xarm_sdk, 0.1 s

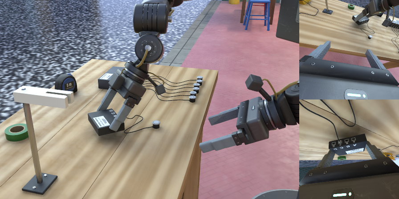R 730 -163 48, 59 -3 -81, 6 100 0, 94. L 585 81 85, 60 -64 -48, -72 -69 0, 110. Camera 1010 584 467, -43 -80 -42, -88 48 -1
right.set_servo_cartesian([729.9, -163.3, 47.8, 179.8, 36.0, 176.5])
right.set_gripper_position(726)
left.set_servo_cartesian([585.2, 80.8, 85.2, 179.9, -61.1, -46.4])
left.set_gripper_position(850)

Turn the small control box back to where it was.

right.set_servo_cartesian([742.1, -190.4, 47.6, 179.9, 36.0, 168.0])
right.set_gripper_position(653)
left.set_servo_cartesian([585.0, 80.7, 84.9, 179.7, -61.2, -46.2])
